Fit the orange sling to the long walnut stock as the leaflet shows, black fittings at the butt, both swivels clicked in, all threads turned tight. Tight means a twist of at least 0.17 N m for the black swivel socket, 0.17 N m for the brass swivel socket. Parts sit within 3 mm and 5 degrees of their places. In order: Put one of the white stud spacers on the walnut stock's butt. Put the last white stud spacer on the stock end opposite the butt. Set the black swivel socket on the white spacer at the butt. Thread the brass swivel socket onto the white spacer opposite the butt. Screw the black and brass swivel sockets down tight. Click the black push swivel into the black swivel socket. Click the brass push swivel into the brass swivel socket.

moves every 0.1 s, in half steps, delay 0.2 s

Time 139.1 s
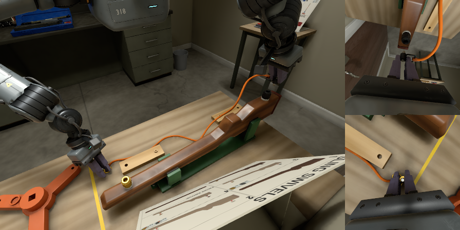C543 R435630314531591474468484407015e355520346 L582574367543587525449500586015e551474413

R500488500
R500476500
R498470499
R500470500
R500480500
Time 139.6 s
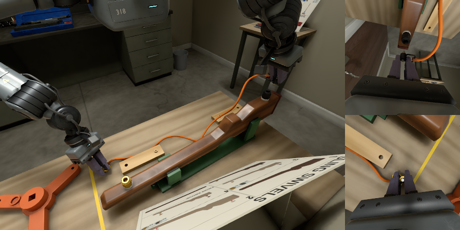C543 R435625314531591473468484407015e353518347 L582574367543587525449500586015e551474413

hold
hold
hold
hold
Re496510505
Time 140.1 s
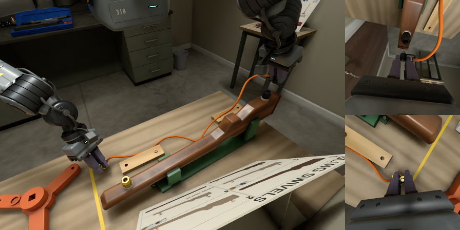C543 R435623314531591474468484407015e352517348 L582574367543587525449500586015e551474413

Re490518510
Re490524513
Re490524513
Re491520511
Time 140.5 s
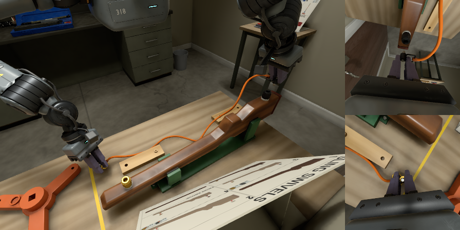C543 R435623314531591474468484407015e351521349 L582574367543587525449500586015e551474413

Re491520511
Re493524512
Re493522512
Re494520511
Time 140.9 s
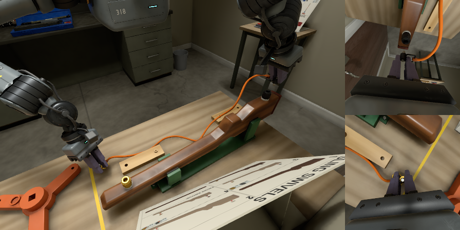C543 R435623314531591474468484407015e349526352 L582574367543587525449500586015e551474413

Re494520511
Re496522512
Re495524513
Re495524513
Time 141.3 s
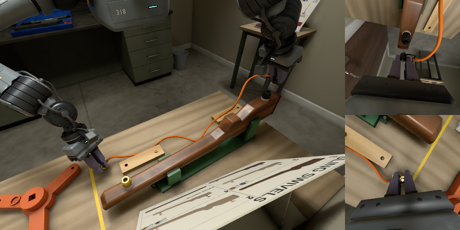C543 R435623314531591474468484407015e348530354 L582574367543587525449500586015e551474413

Re497524513
Re496524515
Re498528516
Re498530516
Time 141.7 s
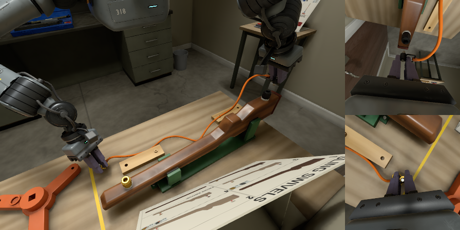C543 R435623314531591474468484407015e347536357 L582574367543587525449500586015e551474413

Re499532517
Re500534520
Re503538522
Re504542524
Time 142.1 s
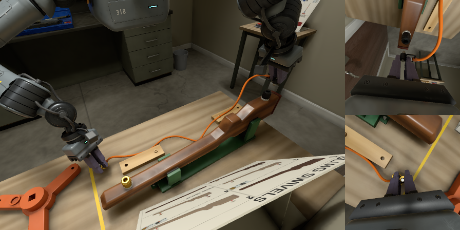C543 R435623314531591474468484407015e346543361 L582574367543587525449500586015e551474413

Re506544525
R502500501500502500500e509546527
R500500503501514498500e508534522
R498502506507530495500
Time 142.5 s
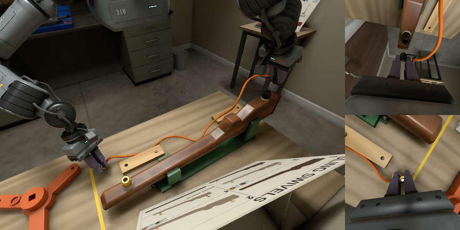C543 R435623314531591473468484407015e348552367 L582574367543587525449500586015e551474413

R497500508509546492500
R494500511510556490500
R495500513510560487500
R495500513510562487500
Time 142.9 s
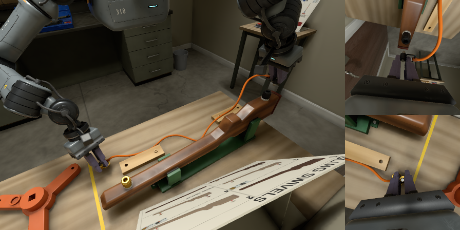C543 R434623316527592470439492421015e348556370 L582574367543587525449500586015e551474413

R495500513510564487500e508526516
R496500512508564486500e512530517
R497502513508562483500
R497500510505562484500
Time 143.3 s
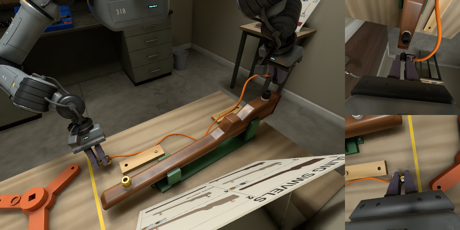C543 R433623319521591466411503454015e349559372 L582574367543587525449500586015e551474413

R497498510505562484500
R500498510504562482500
R500500510502562481500e522536527
R501500511502562481500e530550536
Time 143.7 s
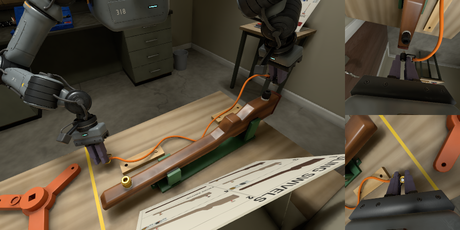C543 R433623322515590460402519506015e352566377 L582574367543587525449500586015e551474413

R501500511500562480500e534546534
R503498510499562479500
R501498508499562479500
R503498510500562477500
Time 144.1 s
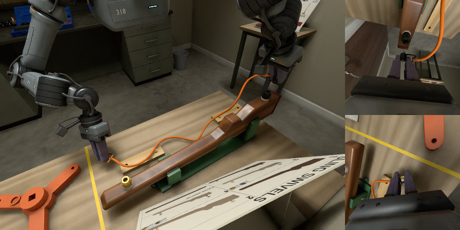C543 R433622324509589455420533550015e359576385 L582574367543587525449500586015e551474413

R507498508497560478500e554550555
R507498508496560476500e545544573
R507498511494560475500e507518556
R505496509493560474500e470492519
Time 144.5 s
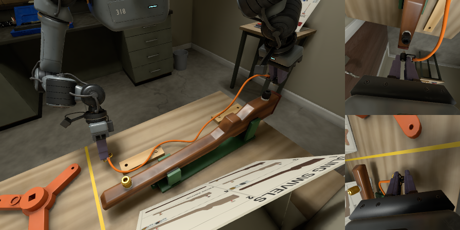C543 R434622325504587452453544576015e367583392 L582574367543587525449500586015e551474413

R505494507493558474500e459476488
R509494505491558473500e464474472
R511494506489558471500e471476465
R509496507489556471500e480478464
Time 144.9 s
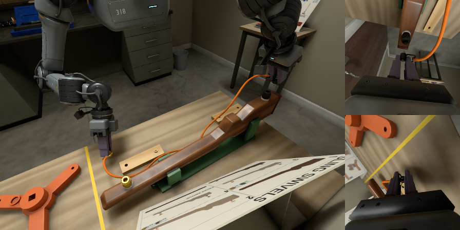C543 R435621328496584447507553584015e364583397 L582574367543587525449500586015e551474413

R511496506489554471500
R512496504488556470500
R511496506486556469500
R509496507486554469500
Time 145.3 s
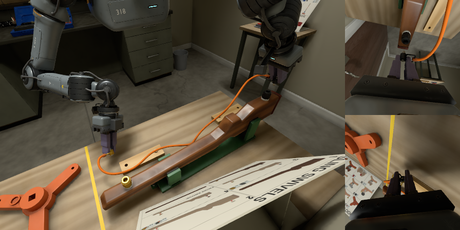C543 R438620329491581442553553566015e360578388 L582574367543587525449500586015e551474413

R511494506486554466500
R512496507486554466500
R511496506483552466500
R509498505482552468500
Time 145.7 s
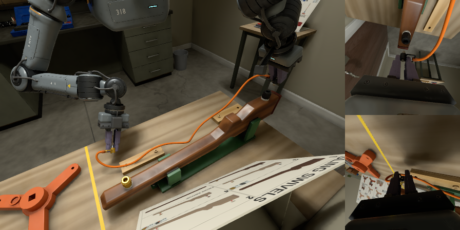C543 R440619331485578439586540531015e361574380 L582574367543587525449500586015e551474413

R508500503483552466500
R506502505481552465500
R505504504480550464500
R504508501478550463500
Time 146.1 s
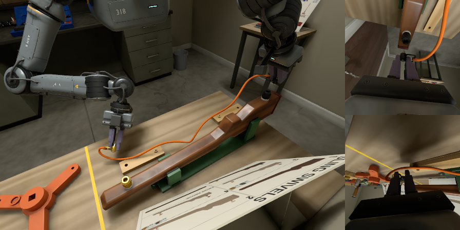C543 R442619332480573435598517489015e364572372 L582574367543587525449500586015e551474413

R500510500478548463500
R498512499477548464500
R498512499477546464500
R500512500477544464500
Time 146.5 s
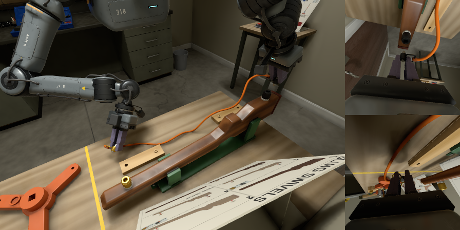C543 R442621332475568432587485453015e368569365 L582574367543587525449500586015e551474413

R498512499481532472500
R500514500488520483500
R500518500496510492500
R500522500
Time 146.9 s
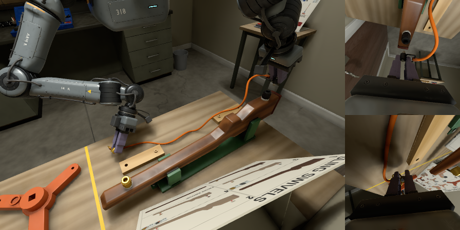C543 R442624332471564429567461437015e371567361 L582574367543587525449500586015e551474413

R500514500
hold
hold
R499502502498500499510
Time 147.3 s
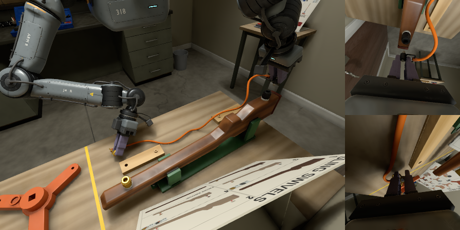C543 R442627332471565430566460436015e372567361 L582574367543587525449500586015e551474413

R499502502498500499508
R500500500
hold
hold
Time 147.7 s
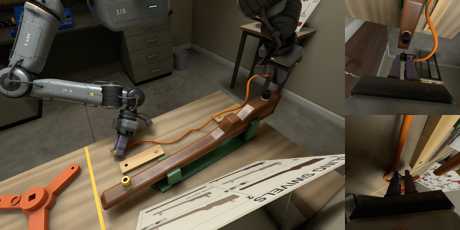C543 R442627332471564429566459436018e372567361 L582574367543587525449500586015e551474413

hold
hold
hold
hold
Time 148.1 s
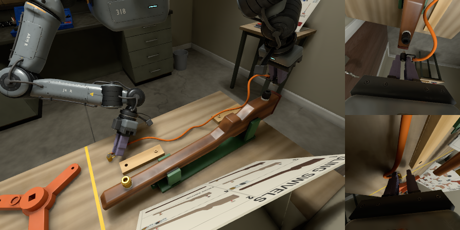C543 R442627332471564429566459436023e372567361 L582574367543587525449500586015e551474413

hold
hold
hold
hold
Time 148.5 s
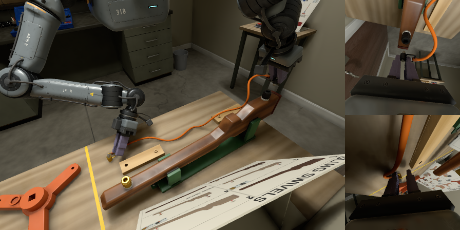C543 R442627332471564429566459436023e372567361 L582574367543587525449500586015e551474413

hold
R500486500e496490492
R501474498503496502500e490484490
R501478496511480506500
R501486496518462509500
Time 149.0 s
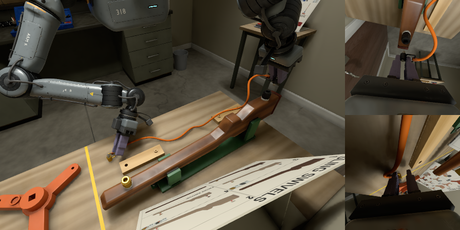C543 R442626332471565429566459436023e372566360 L582574367543587525449500586015e551474413

R500490497521448512500
R501488496520440513500
R502486494516438512500
R504486495511436511500
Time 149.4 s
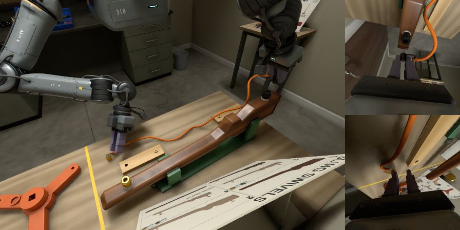C543 R442622331488573432586473456023e359560363 L582574367543587525449500586015e551474413

R504486495507434511500
R504484495504434511500e451438495
R503484492498434509500e455424493
R502488497495434506500
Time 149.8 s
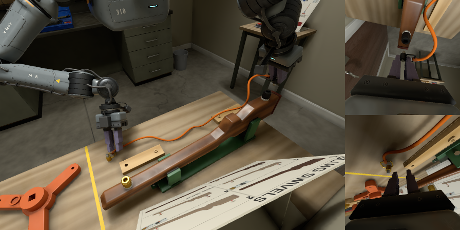C543 R443619330510577437598483496023e350553364 L582574367543587525449500586015e551474413

R504488495489434504500
R507492498486436505500
R503498500488446516500
R500502500493460528500
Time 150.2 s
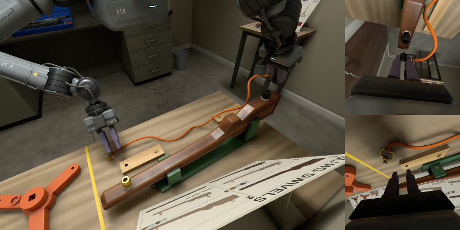C543 R444616329539576447586491551023e340534364 L582574367543587525449500586015e551474413

R498506499502474537500e528510471
R496506499505484542500e551522454
R494506498507488543500e571528441
R493508499508490545500e591530432
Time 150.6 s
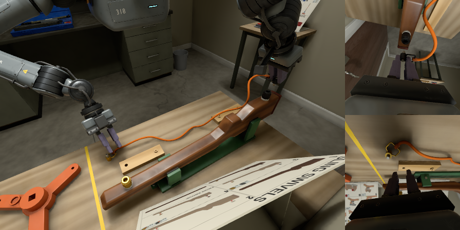C543 R444617329535583456568510573023e346535358 L582574367543587525449500586015e551474413

R493506499509488547500e608522427
R496504499510488546500e615500427
R496504499509490537500e604462432
R496504499508492532500e595434437
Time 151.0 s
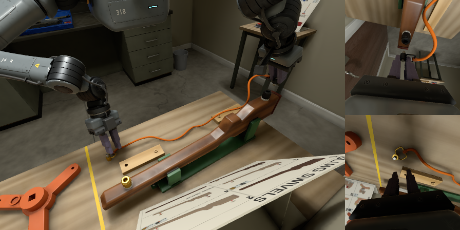C543 R442618330510593464554526580023e367539344 L582574367543587525449500586015e551474413

R494502498508494529500e591430449
R496502499509492530500e589438461
R495506503515488540500e620436467
R492508504522484553500e651436476
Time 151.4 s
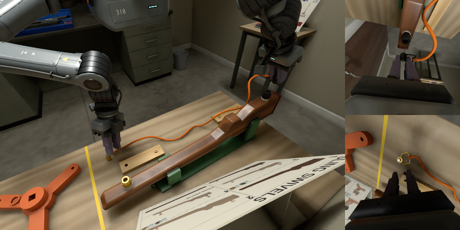C543 R441619330492595469542532585023e381528335 L582574367543587525449500586015e551474413

R493506499526482558500e665446494
R493504502528482558500e660462513
R495502503524486547500e634480523
R499500504520490533500e598498524
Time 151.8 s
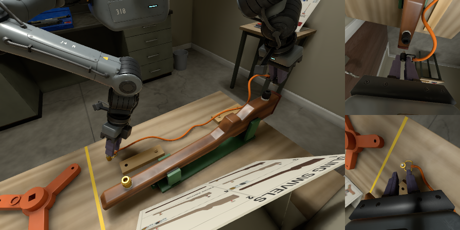C543 R439620330456588481517529594023e420513332 L582574367543587525449500586015e551474413

R500500503512494520500
hold
R499502502502500501500
hold
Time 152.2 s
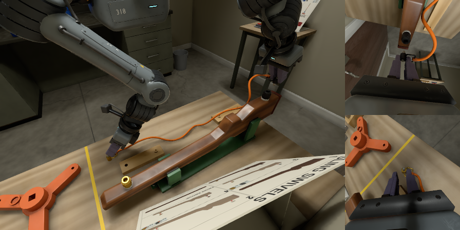C543 R439620330438578487505520598023e433513336 L582574367543587525449500586015e551474413

hold
hold
hold
hold
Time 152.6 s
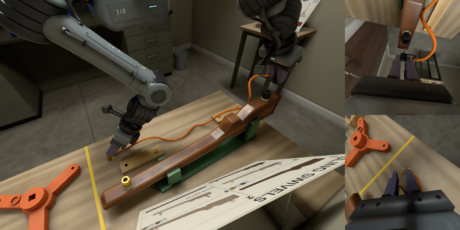C543 R439620331438578488505519598023e433513336 L582574367543587525449500586015e551474413

hold
hold
hold
R500500500500502500500e504496501
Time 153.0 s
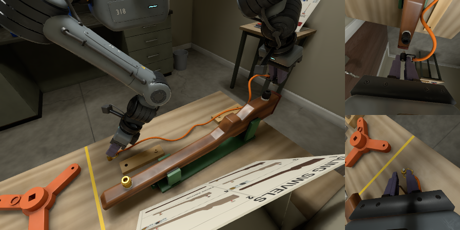C543 R439620331438578488505519598023e433513336 L582574367543587525449500586015e551474413

R498502499500514497500e503490500
R496504499498528496500e501488498
R492508497498544496500e501488498
R491510498500554497500e491502495
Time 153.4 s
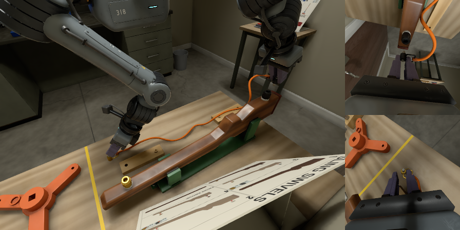C543 R438621331439579492513520597023e434511336 L582574367543587525449500586015e551474413

R493508499500556500500e485518493
R492510501500552503500
R493510502500538503500
R490512503500522503500
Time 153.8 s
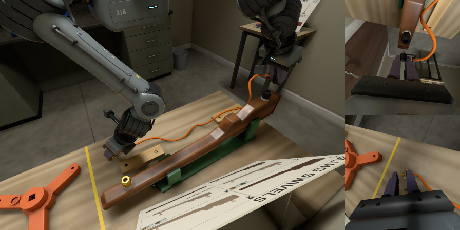C543 R437623330440579513546520587023e432513335 L582574367543587525449500586015e551474413

R488514503
R488516503500502500500
R486518505
R488518506
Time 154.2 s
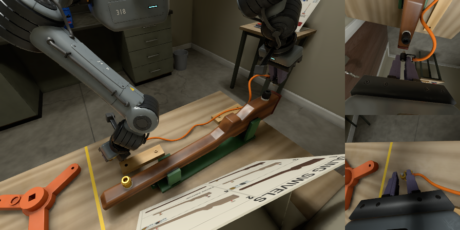C543 R435625331442578525561521576023e430517335 L582574367543587525449500586015e551475413

hold
R497502500
hold
hold
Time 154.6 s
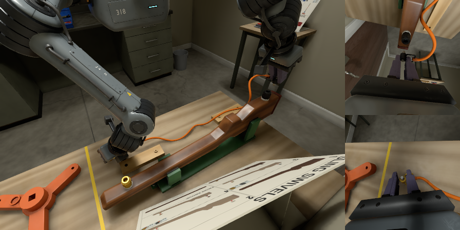C543 R432629332443578525561521576023e428519334 L582574367543587525449500586015e551474413

R501500498500500500477
hold
R500500500
hold
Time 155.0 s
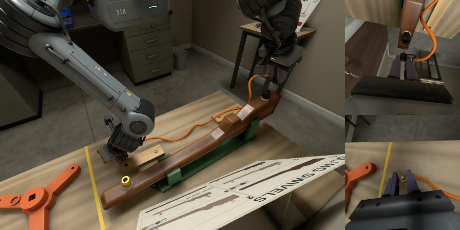C543 R432629331443578525561521576023e428519334 L582574367543587525449500586015e551474413

hold
hold
hold
hold
